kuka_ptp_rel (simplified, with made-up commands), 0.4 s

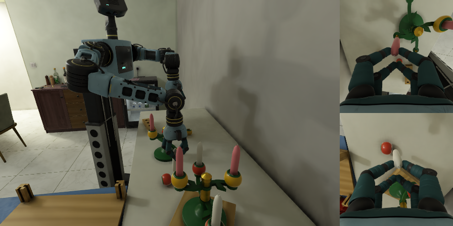R joints 62 66 -79 82 81 -73 -12, 488 -418 156, 2 2 -100, 88 47 3, 10, tips 19 -10 129, 19 16 130, -19 4 131, -19 -5 130. L joints 84 -11 -90 67 -98 89 -73, 435 -132 265, 5 2 -100, -88 -47 -5, 10, tips 19 10 129, 19 -16 130, -19 -4 130, -19 5 130. Torso joints 834. Base. Camera 584 -953 532, -20 92 -35, 98 20 -2

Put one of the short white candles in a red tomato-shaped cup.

R: PTP_REL {A1 4.24, A2 3.29, A3 3.03, A4 5.85, A5 1.26, A6 -7.49, A7 3.69}
R: GRIP(0.0)
R: SET_thumb({thumb_x -0.8, thumb_y -12.4, thumb_z 10.5})
R: SET_index({index_x 1.0, index_y 17.2, index_z 17.1})
R: SET_middle({middle_x 0.0, middle_y 14.9, middle_z 20.9})
R: SET_ring({ring_x 0.0, ring_y -15.9, ring_z 20.0})
L: PTP_REL {A1 2.09, A2 4.29, A3 1.67, A4 0.30, A5 1.43, A6 1.48, A7 -4.20}
L: GRIP(0.0)
L: SET_thumb({thumb_x 0.0, thumb_y 12.1, thumb_z 11.1})
L: SET_index({index_x 0.0, index_y -17.4, index_z 17.3})
L: SET_middle({middle_x 0.0, middle_y -15.6, middle_z 19.9})
L: SET_ring({ring_x 0.0, ring_y 15.6, ring_z 19.8})
